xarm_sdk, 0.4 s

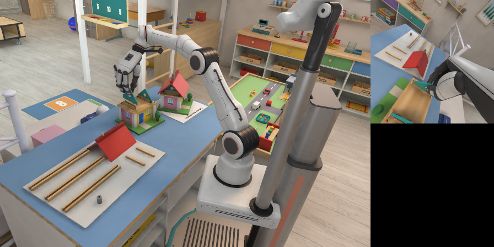R 632 -260 198, 0 1 -100, 40 92 0, 0, tips 23 59 176, 31 81 177, 7 80 175, -14 57 94, -30 56 84. Base. Camera 146 918 819, 13 -83 -53, -97 -21 9
arm.set_servo_cartesian([632.3, -259.9, 198.1, 179.8, -0.4, 156.3])
arm.set_gripper_position(2)
arm.move_thumb(23.1, 58.5, 175.7)
arm.move_index(30.9, 80.6, 177.1)
arm.move_middle(7.1, 79.7, 174.8)
arm.move_ring(-13.9, 57.2, 94.0)
arm.move_little(-29.9, 55.6, 84.5)
base.move(0.0, 0.0, 0.0)

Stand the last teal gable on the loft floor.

arm.set_servo_cartesian([632.0, -258.4, 198.1, 179.9, -0.4, 156.2])
arm.set_gripper_position(0)
arm.move_thumb(24.3, 77.9, 168.0)
arm.move_index(29.9, 71.1, 173.8)
arm.move_middle(7.1, 71.8, 170.9)
arm.move_ring(-13.9, 57.3, 94.5)
arm.move_little(-29.6, 55.6, 84.5)
base.move(0.0, 0.2, 0.0)
